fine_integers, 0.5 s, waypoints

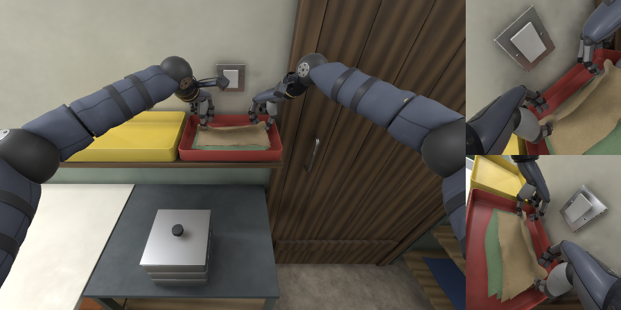R 707 -92 374, 3 5 -100, 67 74 6, 28, tips 15 25 124, 23 68 126, 6 68 125, -10 40 66, -22 39 59. L 714 84 376, 4 -5 -100, -99 16 -5, 28, tips 15 -26 124, 24 -68 125, 6 -68 125, -10 -40 66, -21 -39 60. Base. Head 0 40. Camera 135 0 722, 77 0 -64, 0 -100 0
70749,-9167,37368,11283,29148,890,2752,1475,2549,12422,2340,6785,12553,639,6817,12535,-993,3999,6585,-2159,3886,5915,71404,8403,37600,20271,-23922,1064,2756,1494,-2560,12418,2359,-6817,12535,626,-6814,12519,-977,-4018,6591,-2094,-3942,5966,0,0,0,-7,6968

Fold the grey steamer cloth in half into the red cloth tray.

70940,-9159,37591,12684,27553,1621,2652,1468,2572,12419,2340,6685,12553,639,6716,12535,-996,3990,6585,-2110,3889,5844,71611,8342,37799,20771,-24395,2056,2693,1490,-2573,12417,2359,-6718,12535,626,-6715,12519,-982,-4015,6550,-2069,-3945,5981,0,0,5,13,6969
